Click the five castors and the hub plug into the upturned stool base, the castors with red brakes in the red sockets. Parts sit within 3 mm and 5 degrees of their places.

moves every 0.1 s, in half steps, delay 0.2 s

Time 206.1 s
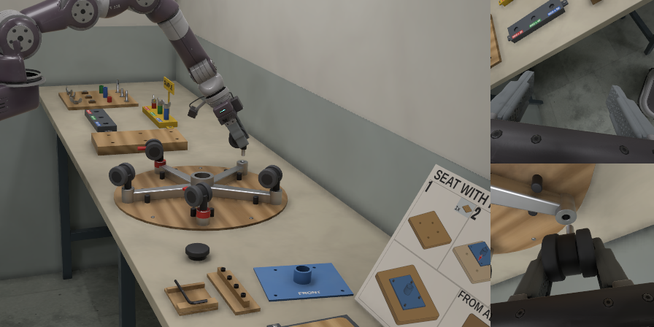C518 R500643738553585498503500600051e429542716 L301618807564574522485540410094e268512766

R497504497
R497508497
R498508495499500502500
R498508495
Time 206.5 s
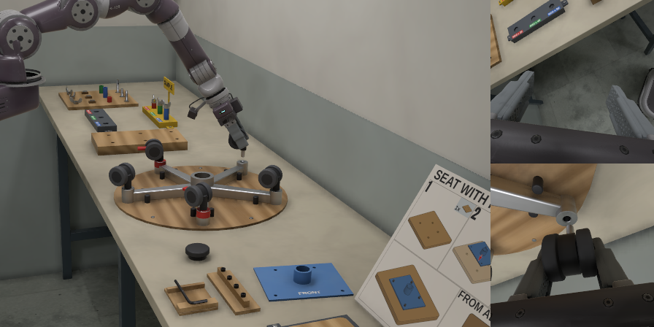C518 R500644737553585498503500600051e429543716 L301618807564574522485540410094e268512766

R497506497
R497508497
R498508499
R498508499
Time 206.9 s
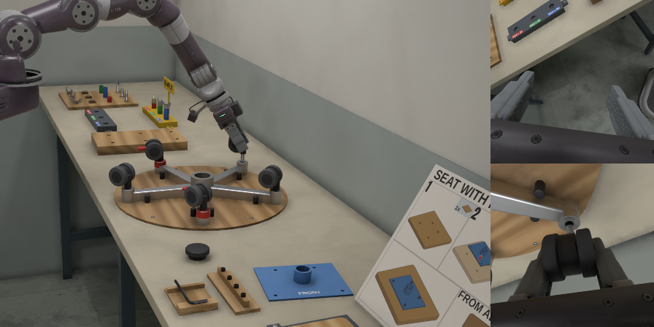C518 R500647737552585498503501600051e430545716 L301618807564573522485540410094e268512766

R496508498
R496508498
R498508499
R498508499
